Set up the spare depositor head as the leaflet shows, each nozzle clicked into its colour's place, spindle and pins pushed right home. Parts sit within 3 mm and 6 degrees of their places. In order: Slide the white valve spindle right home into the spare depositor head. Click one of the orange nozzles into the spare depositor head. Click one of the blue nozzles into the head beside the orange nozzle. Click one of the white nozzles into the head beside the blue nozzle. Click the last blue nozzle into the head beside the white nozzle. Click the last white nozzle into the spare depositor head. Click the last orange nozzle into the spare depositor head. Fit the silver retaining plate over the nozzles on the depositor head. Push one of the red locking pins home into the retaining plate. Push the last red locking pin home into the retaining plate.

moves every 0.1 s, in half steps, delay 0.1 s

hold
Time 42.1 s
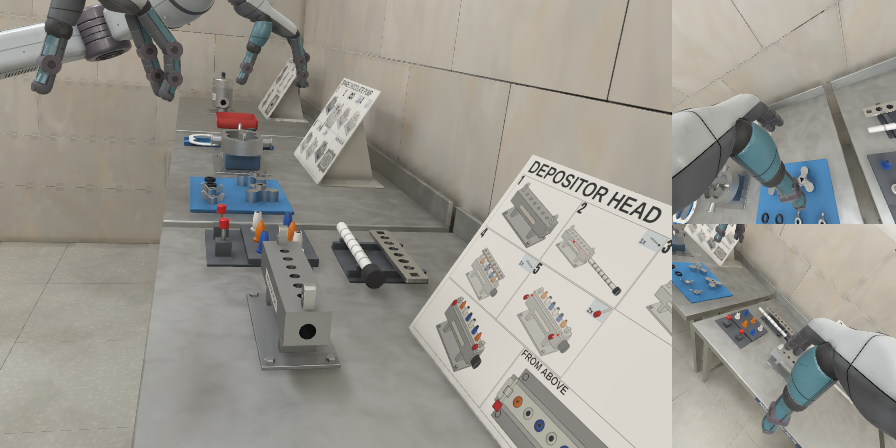C517 R430520448499600499585501553119t521486652i530630654m506630655e370545363 L468523589500600500415500447119t521513652i530370654m506370654e359511639

hold
Ri501500500m501500500
Ri503500500m502500500
Rm503500500
Ri503501500
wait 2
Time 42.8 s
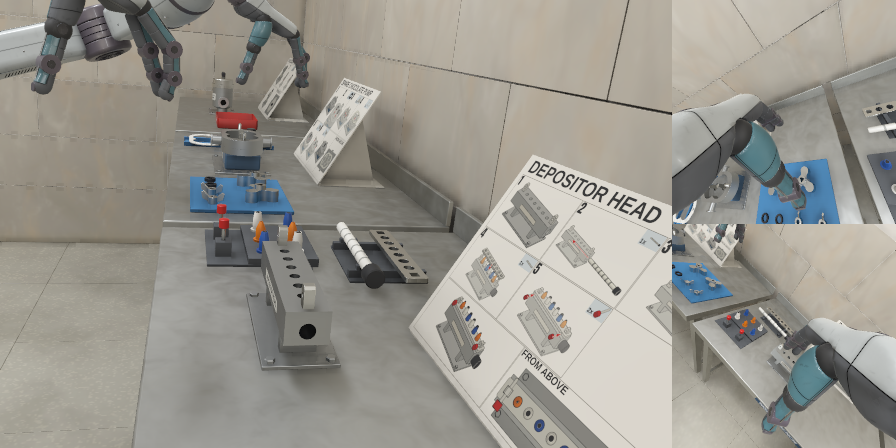C517 R430520448499600499585501553119t521486652i534630653m509630655e370545363 L468523589500600500415501447119t521513652i530370654m506370654e359511639

hold
R501502502i500497501
R510506507500502500500t500503501i500494501m500496500
R524514517t500507501i500491501m500493500
R543524528500504500500t500510501i500490500m500490500
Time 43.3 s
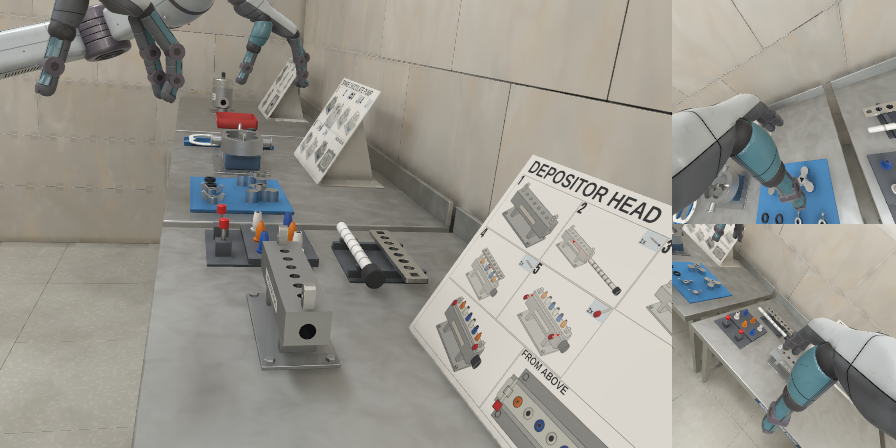C517 R432522450499600499585501553116t521489653i534624655m509627654e371545363 L468523588501600500415501447119t521513652i530370654m506370654e359511639

R557532538500506500500t500511501i500490500m500489500
R567540548500508500500t500511500i500489500m500489500
R575544552500508500500t500511500i500489500m500489500
R576546554500510497500t500511500i500489500m500489500
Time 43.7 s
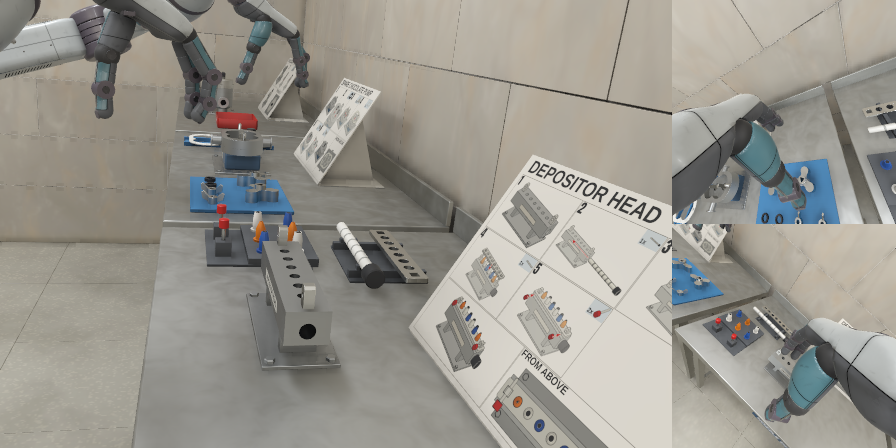C517 R446530460498600499588502548088t522503653i534610655m509613654e379543367 L468523589500600500415501447119t521513652i530370654m506370654e359511639

R579546554500510497500t500510500i500489500m500489500
R579546554500508497500t500511500i500495500m500488500
R579546554500508497500i500495500m500495500
R577546555500510497500t500502500i500497500m500495500
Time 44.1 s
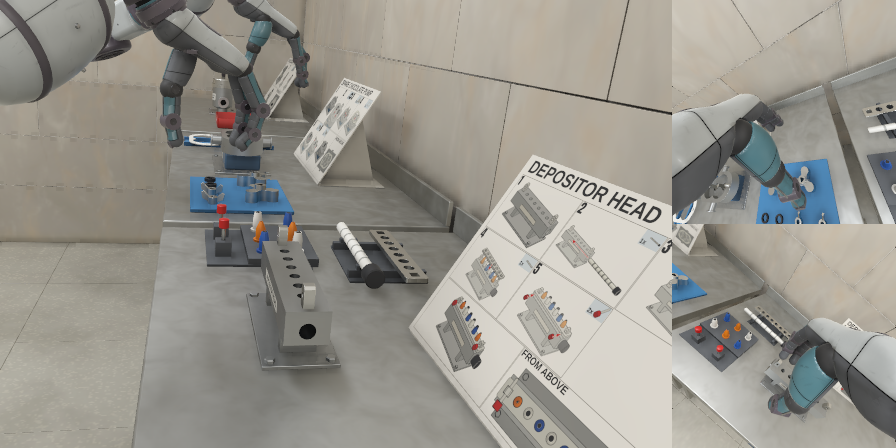C517 R462540471499600499591501542065t521515653i534601655m509600655e390540373 L468523588500600500415501447119t521513652i530370654m506370654e359511639

R577546555500510497500t500502500
R579548554500508497500t500506499i500497499m500495499
R579546554500508497500t499500500i500499500m500499500
R579546554502510499500t500502500i500499500m500499500
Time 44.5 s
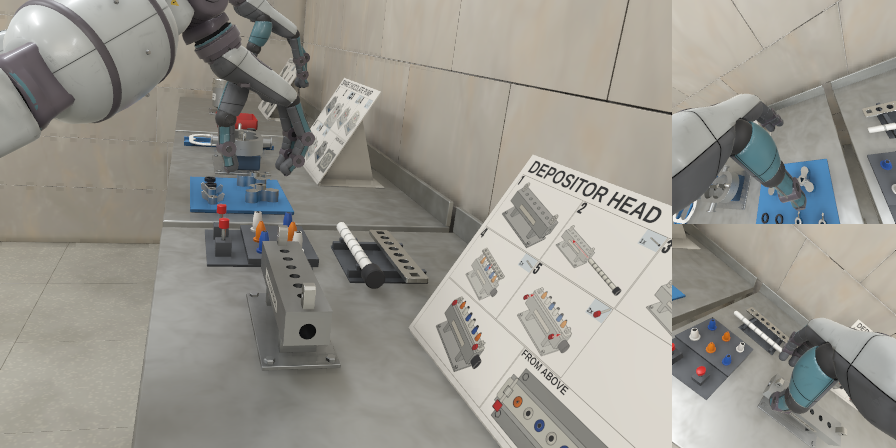C517 R479550483499600499593501536057t521519653i534597654m509597654e402538381 L468523589500600500415501447119t521513652i530370654m506370654e359511639

R579546554502510499500t500498500i500501500m500502500
R579548554500508497500
R577546555500508497500i500501500
R577546555500510497500
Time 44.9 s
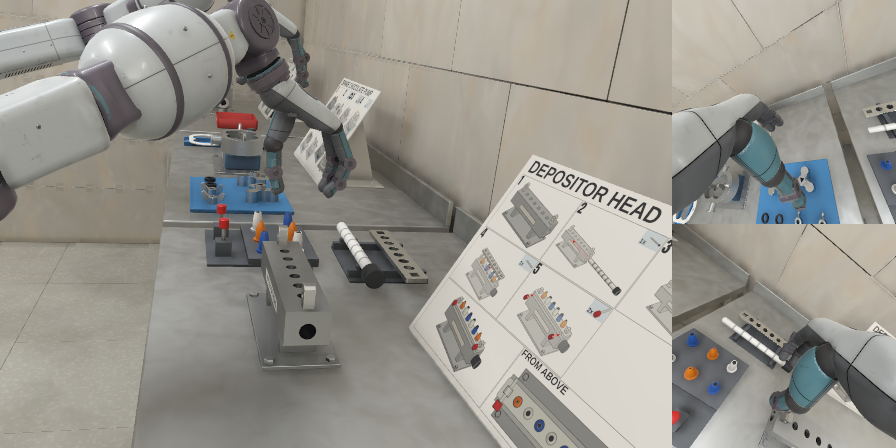C517 R495560495498600500595501530060t521517653i534598654m509599654e413537392 L468523589500600500415501447119t521513652i530370654m506370654e359511639

R579546554500510497500
R579546554500510497500e550504560
R575546552500508497500e549508561
R564546545500508497500e536496550
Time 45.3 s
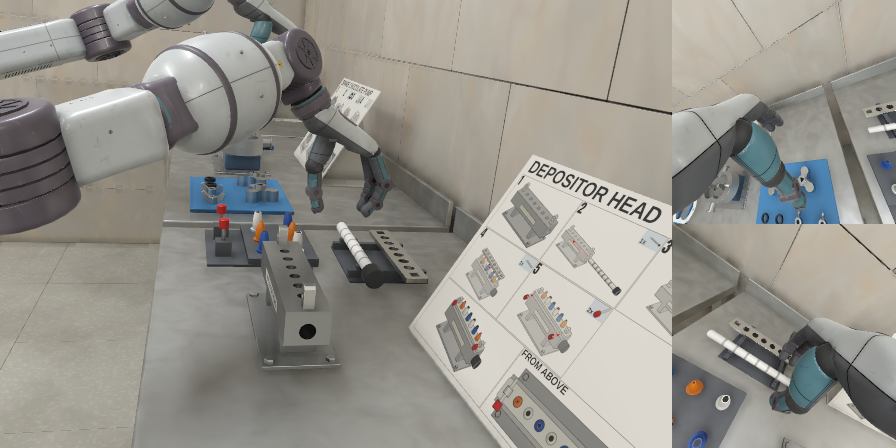C517 R512570506499600500597501523061t521517653i534598655m509599654e424538405 L468523589500600500415501447119t521513652i530370654m506370654e359512639

R549542534500508497500
R526536518
R506534505
R503516500
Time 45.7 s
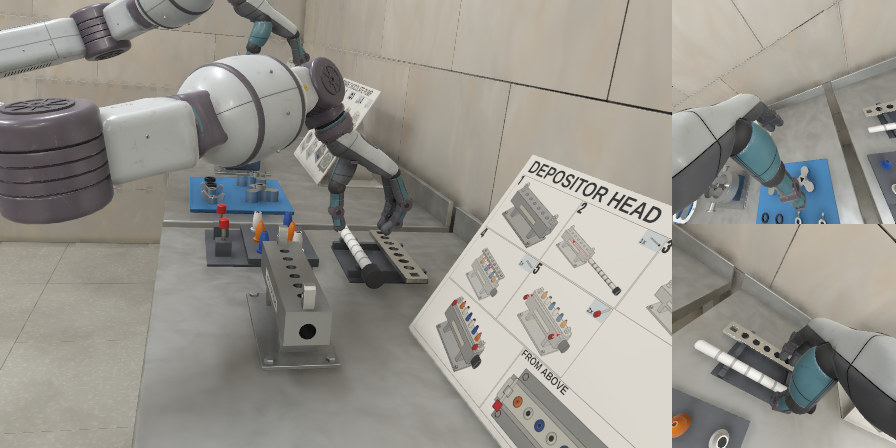C517 R518578511499600500598501520061t521517653i534598655m509599654e428537410 L468523589500600500415500447119t521513652i530370654m506370654e359511640

hold
hold
hold
hold
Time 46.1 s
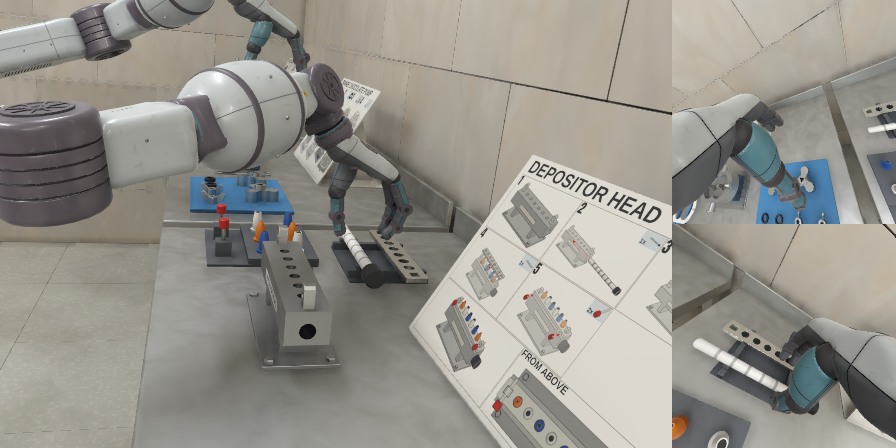C517 R518579511500600500598500520061t521517653i534598655m509599654e428537410 L468523589500600500415500447119t521513652i530370654m506370654e359511640

R499514498500502500500t500502500i500498500m500499500
R499528496t500506500i500495500m500495500
R499542496t500509500i500492500m500492500
R500546497t500511500i500490500m500490500e498496497
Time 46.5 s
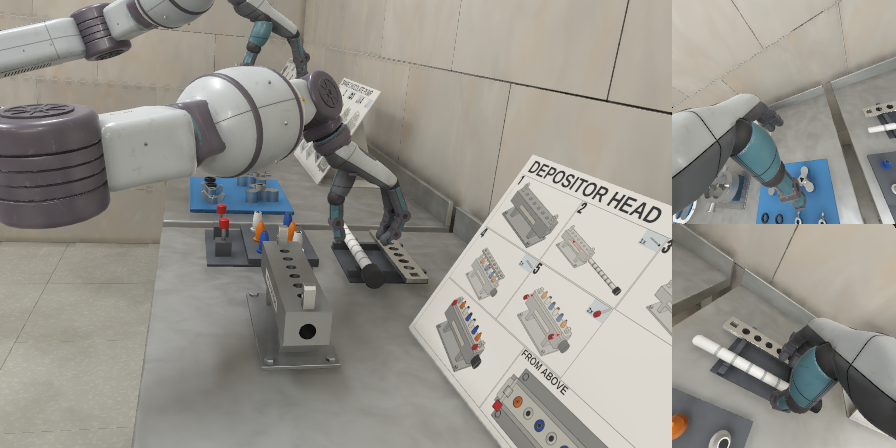C517 R518584510500600500598500519052t521522653i534594655m509595654e427538409 L468523589500600500415501447119t521513652i530370654m506370654e359511640

R500542500t500502500i500498500m500499500
R500528500t501516497i499492498m500493498
Rt500499500i500498500m500499500
R500504500t500502501i500496501m500496501
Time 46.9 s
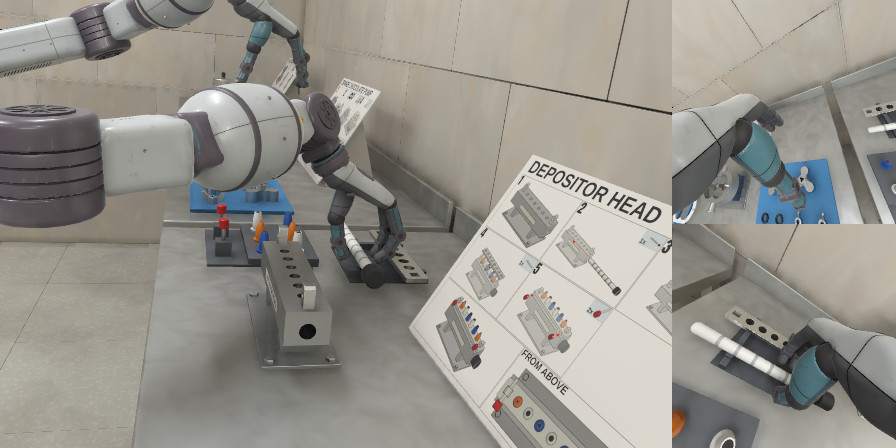C517 R518591510500600500598500519032t522534652i533586654m509587653e427538409 L468523589500600500415500447119t521513652i530370654m506370654e359511640

Rt500497501i500502501m500501501
Rt501517496i499493498m500492498
Rt500501500i500497500m500499500
Rt500501501i501496501m500496501
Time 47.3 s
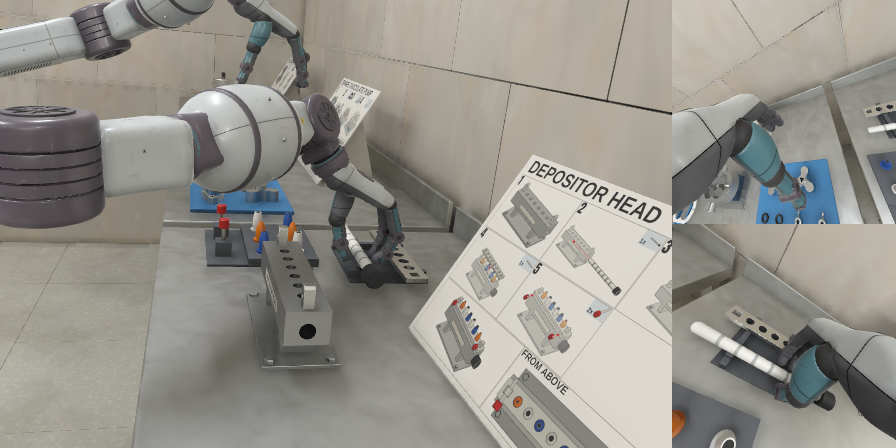C517 R518591510500600500598500519023t522539651i533582654m509583653e427538409 L468523589500600500415500447119t521513652i530370654m506370654e359511640

Rt499492502i501499501m500498501
Ri500495500m500496501
Ri500493500m500495500
Rm500495500
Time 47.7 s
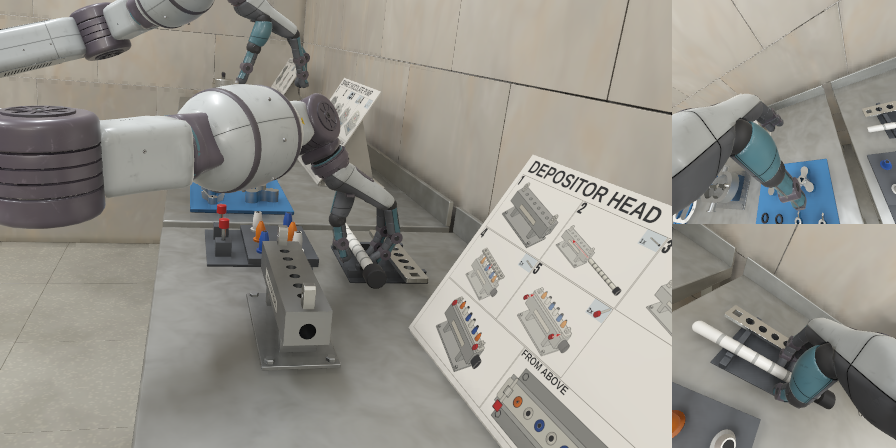C517 R518591510500600500598500519028t521531653i534579655m509581655e427538409 L468523589500600500415500447119t521513652i530370654m506370654e359511640

Ri500494500m500494500
Ri500498499m500495500
Rm500498500
Rt501509498i499494498m500497498
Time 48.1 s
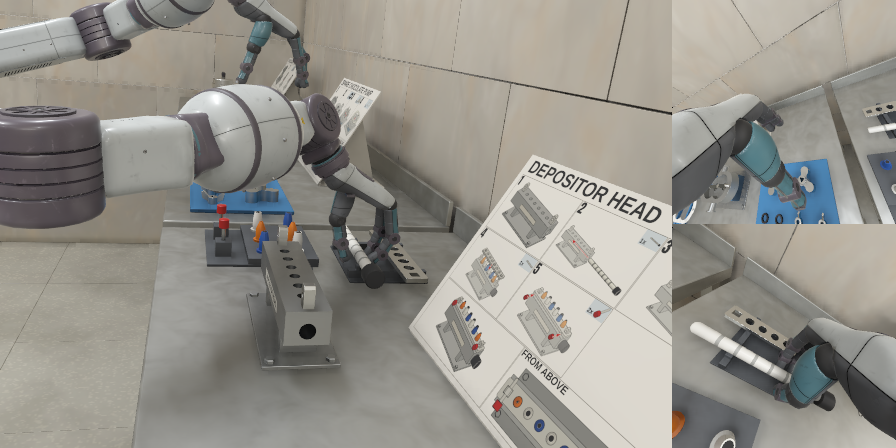C517 R518591510500600500598500519024t521531653i534576655m509576655e427538409 L468523589500600500415500447119t521513652i530370654m506370654e359511640

Rt502519496i498489497m500493496
Rt503527492i497485495m499488494
Rt502524492i498486495m499489495
Rt502524492i498484495m499488495
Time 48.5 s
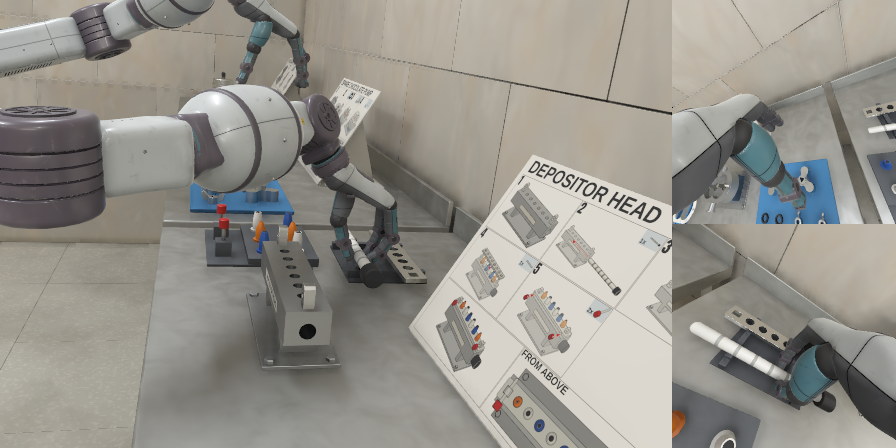C517 R518591510500600500598500519014t522539652i533573654m508574653e427538409 L468523589500600500415500447119t521513652i530370654m506370654e359511640

R500496500
R500482500
R499466496
R502450479
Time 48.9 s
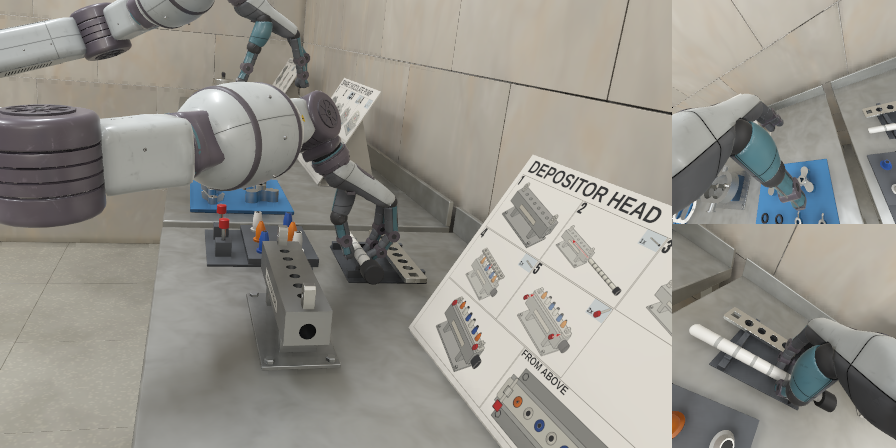C517 R518588510500600500598500519014t521538652i534572655m508573653e427537409 L469523589500600500415500447119t521513652i530370654m506370654e359511640

R507442458
R512454427
R517474404
R519486393e459512450
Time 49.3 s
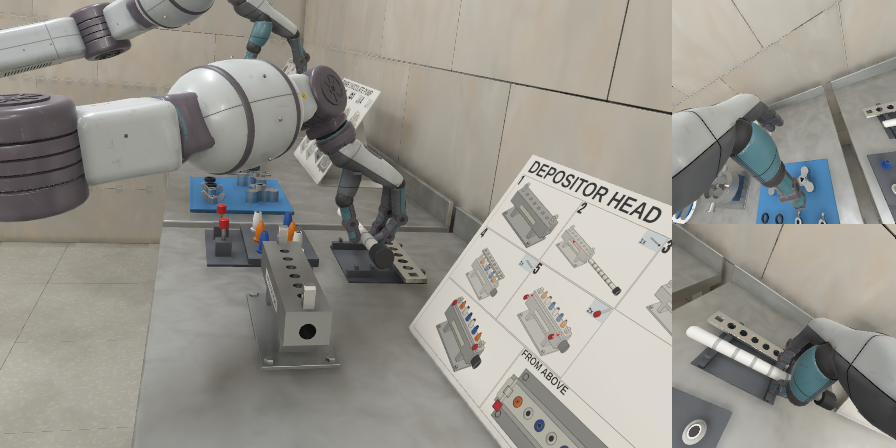C517 R521579496500600500598500519014t521538652i534572655m508573653e422535402 L468523589500600500415500447119t521513652i530370654m506370654e359511640

R519488393500498500500
R520488394
R518486396
R516486395t504525491
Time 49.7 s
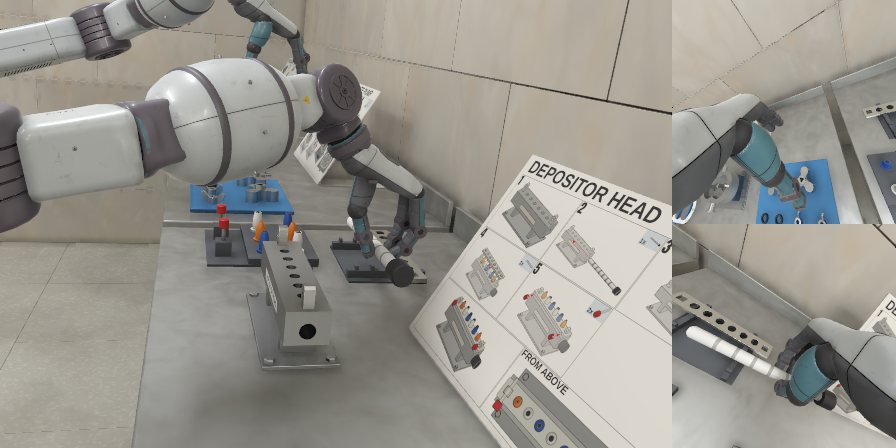C517 R525576473500600500598500520014t521538652i534572655m508573653e414537392 L468523589500600500415501447119t521513652i530370654m506370654e359511640

R513486392
R509486393
R504486393
R502486393
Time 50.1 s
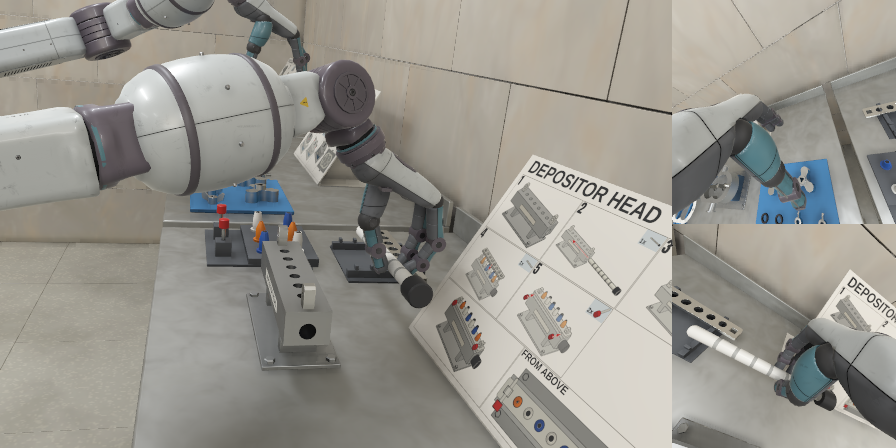C517 R527573450500600500598500520014t521538652i534572655m508573653e406538384 L468523588500600500415500447119t521513652i530370654m506370654e359511640

R497486394
R492488393
R489486392
R484486393500498500500
